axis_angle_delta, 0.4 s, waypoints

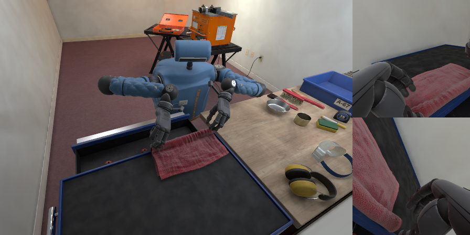R 570 -392 178, 6 -59 -80, 96 -18 21, 41, tips 17 18 123, 26 75 125, 6 75 124, -13 40 66. L 569 -115 177, 4 -58 -81, -95 23 -22, 40, tips 17 -18 124, 26 -75 124, 6 -75 124, -13 -40 67. Camera 1043 -532 715, -69 34 -64, 42 91 3

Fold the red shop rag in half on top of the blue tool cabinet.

right position: 2.5 -0.9 2.4; rotation: 0.23 0.40 0.89 16.5; thumb: 0.0 0.0 0.0; index: 0.0 0.0 0.0; middle: 0.0 0.0 0.0; ring: 0.0 0.0 0.0
left position: 2.5 0.9 2.5; rotation: 0.72 0.59 -0.37 9.0; gripper: 4.0; thumb: 0.0 0.1 0.0; index: 0.0 0.1 0.0; middle: 0.0 -0.1 0.0; ring: 0.0 0.0 -0.1
